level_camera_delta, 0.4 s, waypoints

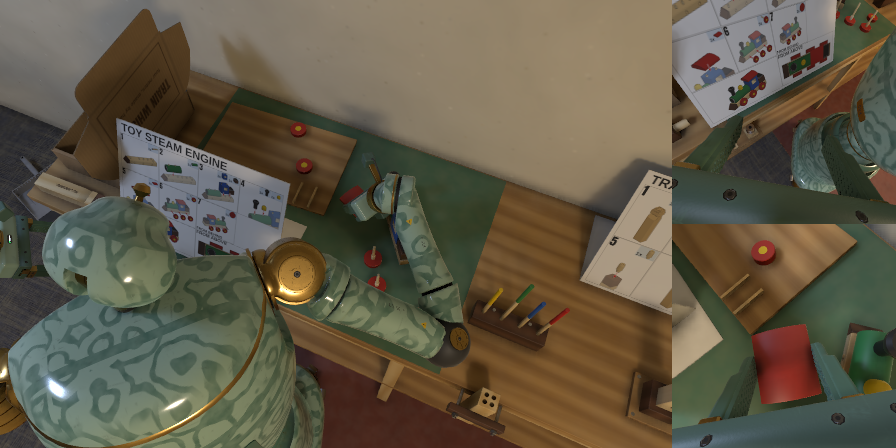R 41 1030 594, -34 84 42, 77 0 63, 57. L -544 913 418, 67 70 24, 34 0 -94, 84. Base. Camera 1131, -1 89 46, 100 1 0

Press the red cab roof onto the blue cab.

R562482462500533501490 L500500500500500500500 B500500500
